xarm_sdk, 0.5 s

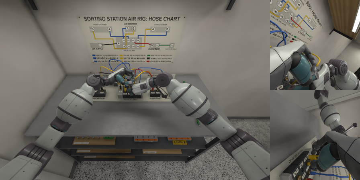R 659 7 116, 60 34 -72, -41 91 8, 15, tips 22 39 153, 34 75 155, 9 73 155. L 637 -3 235, -33 -92 -20, -91 37 -21, 0, tips 24 -47 134, 28 -65 136, 9 -56 79. Base. Head 0 45. Camera 117 0 666, 71 0 -71, 0 -100 0
right.set_servo_cartesian([659.0, 6.9, 115.8, 173.4, 43.2, -160.5])
right.set_gripper_position(106)
right.move_thumb(21.7, 38.8, 153.0)
right.move_index(33.6, 75.3, 154.6)
right.move_middle(8.7, 72.6, 154.9)
left.set_servo_cartesian([637.4, -2.8, 235.0, -134.4, -73.3, -156.6])
left.set_gripper_position(0)
left.move_thumb(24.3, -46.9, 133.7)
left.move_index(27.8, -64.7, 135.8)
left.move_middle(8.8, -55.9, 78.6)
base.move(0.0, 0.0, 0.0)
head.move(-0.1, 45.0)

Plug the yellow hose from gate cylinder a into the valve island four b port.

right.set_servo_cartesian([658.9, 6.9, 115.9, 173.4, 43.2, -160.5])
right.set_gripper_position(14)
right.move_thumb(21.8, 45.1, 153.0)
right.move_index(33.8, 69.5, 153.9)
right.move_middle(8.7, 67.5, 153.2)
left.set_servo_cartesian([637.3, -2.8, 235.2, -134.2, -73.3, -156.8])
left.move_thumb(28.0, -69.0, 119.2)
left.move_index(32.7, -42.8, 119.7)
left.move_middle(8.8, -56.3, 78.1)
base.move(0.1, 0.0, 0.0)
